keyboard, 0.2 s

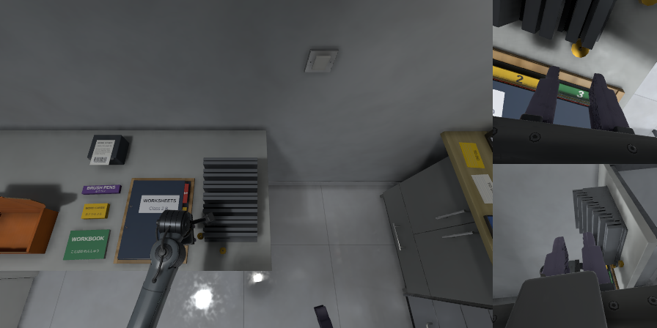R 211 771 -112, -25 3 97, 10 99 0, 20. L -195 850 112, 0 100 0, 16 0 -99, 36. Base. Head 0 66. Camera 922, 0 91 41, 100 0 0

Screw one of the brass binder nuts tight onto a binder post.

L> d11 f2 e5
